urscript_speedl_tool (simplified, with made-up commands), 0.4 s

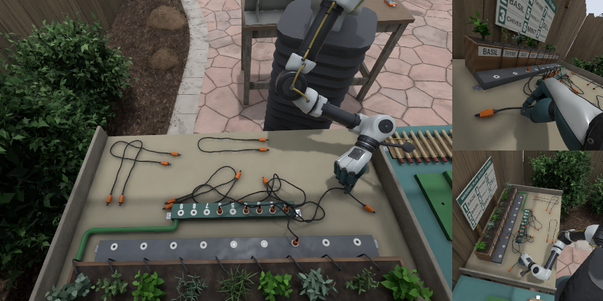R 365 717 322, -8 86 -50, -83 -34 -45, 0, tips 15 39 125, 16 53 126, 7 45 63, -10 43 56, -22 42 51. Base. Camera 758, -4 83 56, 100 4 0

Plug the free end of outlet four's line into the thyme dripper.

speedl(in_tool([-0.041, -0.040, -0.003, 0.03, 0.03, -0.07]), a=5)
rq_move(255)
set_thumb([0.000, 0.000, 0.000])
set_index([0.000, 0.000, 0.000])
set_middle([0.000, 0.000, 0.000])
set_ring([0.000, 0.000, 0.000])
set_little([0.000, 0.000, 0.000])
set_base([0.000, 0.000, 0.000])
